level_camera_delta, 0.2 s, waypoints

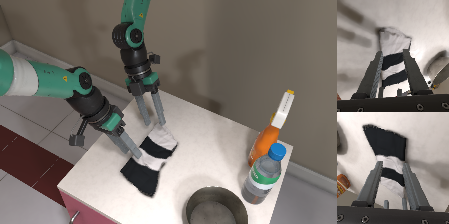R -51 660 451, 47 88 -7, -71 43 56, 38. L 7 660 557, 31 88 -36, 85 -43 -30, 38. Base. Camera 1451, 5 74 67, 100 -7 0

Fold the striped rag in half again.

R520502517522498519500 L501502483505501529500 B500500500
